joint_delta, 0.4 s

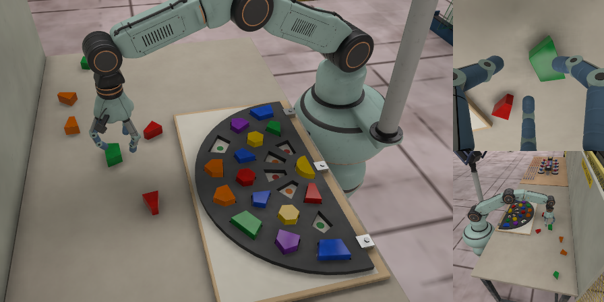R joints -11 51 49 -1 74 61, 653 126 63, 0 0 -100, 64 -76 0, 66, tips 0 -42 147, 35 20 147, -35 20 147. Torso joints 308. Base. Camera 583 918 742, -19 -70 -69, -97 24 2

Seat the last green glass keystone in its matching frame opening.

R505531447501522514507t500498500i503502500m497502500 B500500500
